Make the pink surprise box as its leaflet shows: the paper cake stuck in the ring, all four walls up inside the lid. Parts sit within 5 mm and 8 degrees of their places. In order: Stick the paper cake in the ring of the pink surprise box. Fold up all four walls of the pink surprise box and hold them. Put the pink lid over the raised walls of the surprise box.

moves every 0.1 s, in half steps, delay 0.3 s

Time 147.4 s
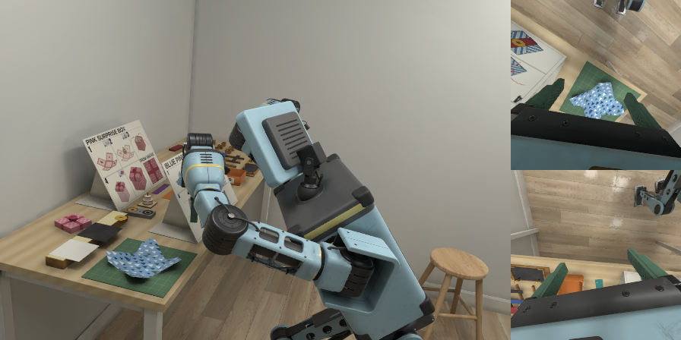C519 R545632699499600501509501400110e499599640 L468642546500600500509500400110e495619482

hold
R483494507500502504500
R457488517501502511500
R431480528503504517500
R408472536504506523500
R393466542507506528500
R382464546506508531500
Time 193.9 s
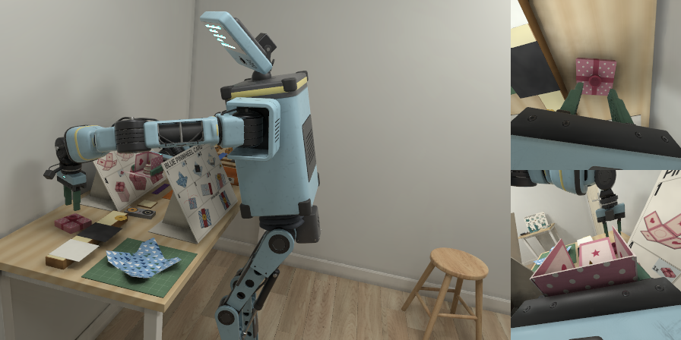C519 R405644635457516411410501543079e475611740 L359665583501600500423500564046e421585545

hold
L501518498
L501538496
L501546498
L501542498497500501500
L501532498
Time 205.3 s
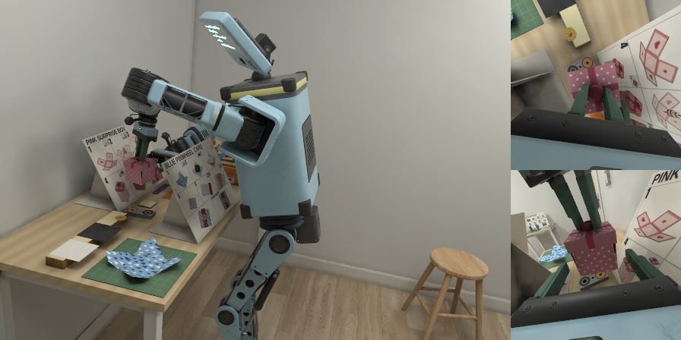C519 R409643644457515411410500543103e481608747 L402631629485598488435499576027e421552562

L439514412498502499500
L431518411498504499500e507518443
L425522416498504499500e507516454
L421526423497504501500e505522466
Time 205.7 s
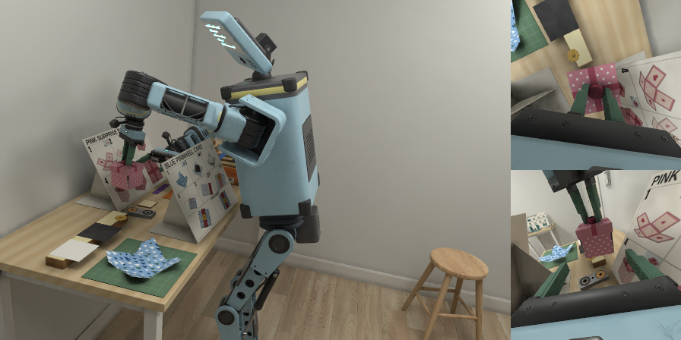C519 R409643644457516411410501543103e481608747 L391633613485598487436501577027e422555548

L416530430499504502500e501528479
L413538439501504503500e496534494
L414552450501506503500
L421558465501506504500
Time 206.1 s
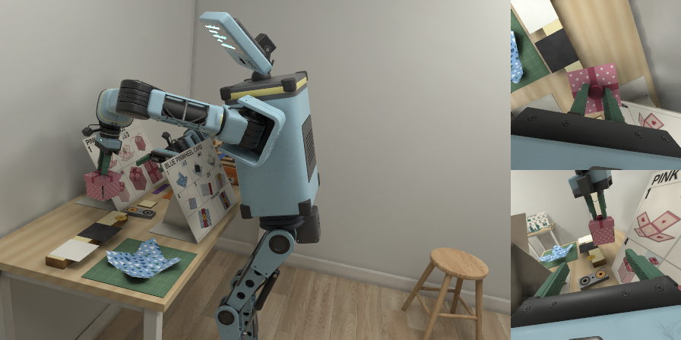C519 R409643644457515411410500543103e481608747 L375638594485598486439502579027e423560541

L441564482
L463558496
L482550502499502502500
L493538502
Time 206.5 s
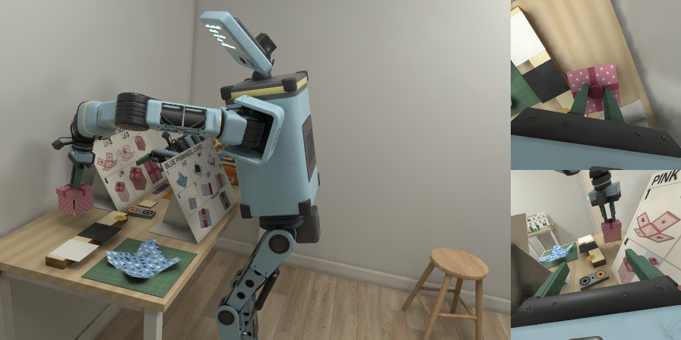C519 R409643644457516411410501543103e481608747 L357650584484598488442501581027e420570545

L499528502
L501518503
L501514503
L499508502
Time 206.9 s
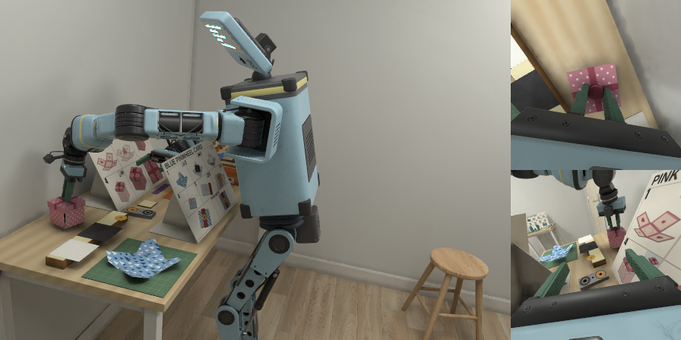C519 R409643644457515411410501543103e481608747 L353660583483598487443501582027e420577548

L500502500e499494504
hold
hold
hold
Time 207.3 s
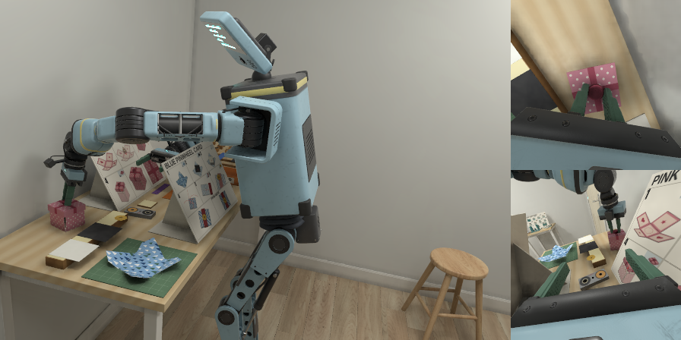C519 R409643644457515411410500543103e481608747 L353662584483598487442501582027e419577549

L500500500500500500525
hold
hold
hold
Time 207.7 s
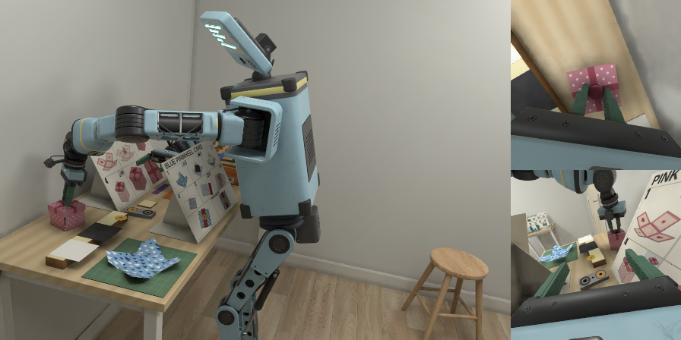C519 R409643644457515411410501543103e481608747 L353662584483598487443501582028e419577549

L500486500
L500464500
L500438500
L500418500
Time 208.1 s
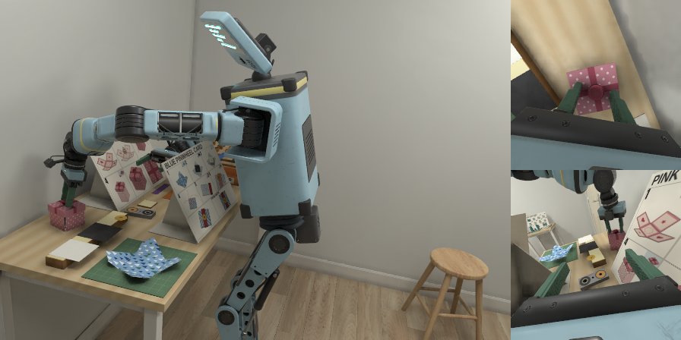C519 R409643644457515411410501543103e481608747 L354662584483598487443501582052e419576549

L500420500
L503440499e505464491
L502466501
L500486500
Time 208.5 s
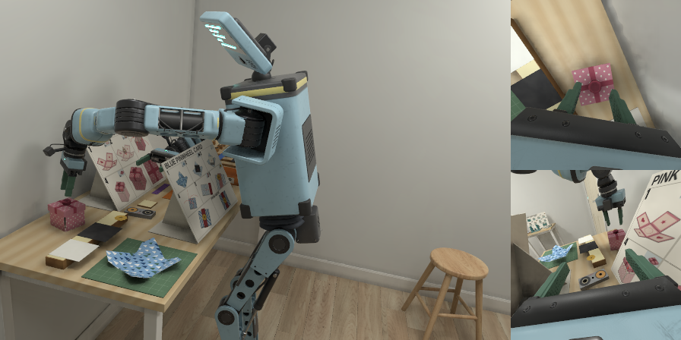C519 R409643644457515411410500543103e481608747 L353647584483598487442500582052e421568545

hold
hold
hold
hold
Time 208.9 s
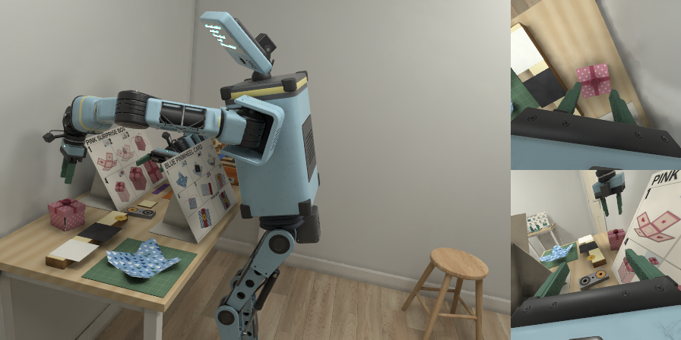C519 R409643644457515411410501543103e481608747 L354641584483598487442500582052e421565545

hold
hold
hold
hold
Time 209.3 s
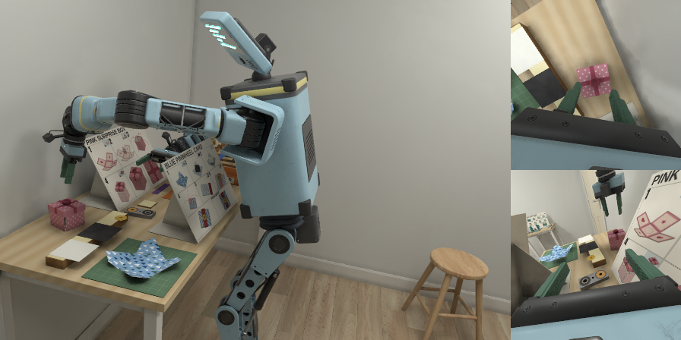C519 R409643644457515411410501543103e481608747 L354641584483598487442501582052e421565545

hold
hold
hold
hold
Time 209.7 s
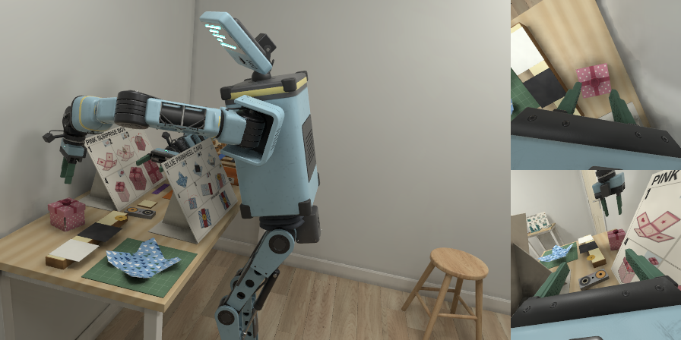C519 R409643644457515411410501543103e481608747 L354641584483598487442501582052e421565545

done
